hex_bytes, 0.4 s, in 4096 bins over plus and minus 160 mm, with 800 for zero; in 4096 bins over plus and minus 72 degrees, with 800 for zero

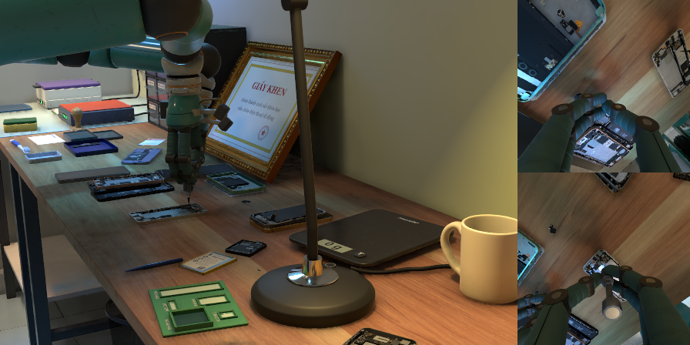R -134 317 1245, 1 100 0, -31 0 -95, 4, tips 0 -10 145, 12 10 146, -12 12 146. L -161 357 1396, -20 95 -23, -34 -29 -90, 0, tips 0 6 145, 12 -4 146, -12 -3 146. Base. Camera 391, -1 25 97, 100 2 0

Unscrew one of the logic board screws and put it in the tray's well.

80D8247F37FC802C91FFF8008317E88007DE7F58007DE7EA800800800800800800FFF800800800800800800800800800800800800
